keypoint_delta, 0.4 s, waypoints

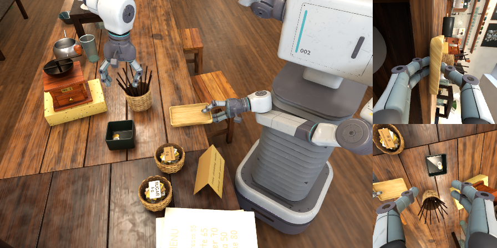R -228 526 696, -17 99 0, -99 -17 -1, 65, tips 0 -42 146, 12 40 147, -12 40 147. L 53 784 803, -98 15 -11, -15 -99 -1, 12, tips 0 15 145, 12 -14 146, -12 -14 146. Camera 1592, -3 72 69, 100 4 0

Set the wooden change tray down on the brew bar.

R500500500505501500496499500t500500500i500500500m500500500 L515497503493453499508547500t500523500i500476500m500475500
